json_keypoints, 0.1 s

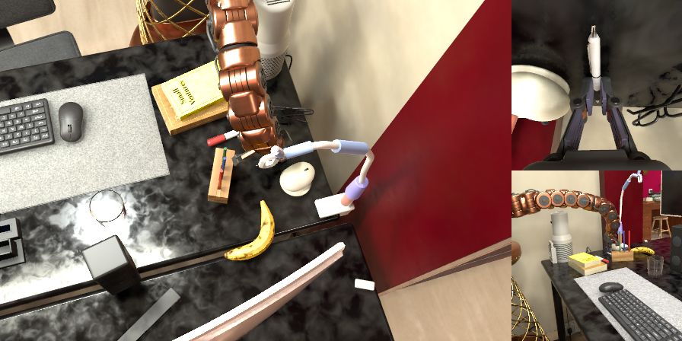R 743 53 19, -5 39 -92, -99 -14 0, 9. Camera 1203 -280 1309, -31 18 -93, 28 96 9
{"arm": {"points": [749.6, 6.7, 129.8, 757.4, 55.3, 19.4, 728.7, 51.2, 19.4]}}

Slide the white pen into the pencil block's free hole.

{"arm": {"points": [748.7, 7.6, 143.1, 753.0, 54.9, 32.4, 733.2, 51.7, 32.1]}}
